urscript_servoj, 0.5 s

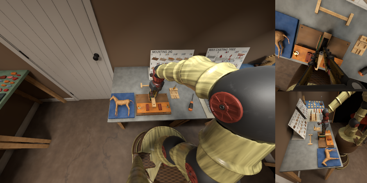R joints -8 -11 31 116 0 45 164, 418 58 135, 0 0 -100, 41 -91 0, 17. Torso joints 179. Base. Head 0 58. Camera 43 192 805, 52 0 -85, 0 -100 0
servoj([-0.1464, -0.2005, 0.5370, 2.0203, 0.0025, 0.7846, 2.8650])
rq_move(222)
set_torso([0.179])
set_base([0.000, 0.000, 0.0000])
set_head([-0.0028, 1.0199])

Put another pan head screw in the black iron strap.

servoj([-0.1142, -0.2043, 0.5071, 1.9971, -0.0018, 0.8441, 2.5841])
set_base([0.000, 0.000, 0.0001])
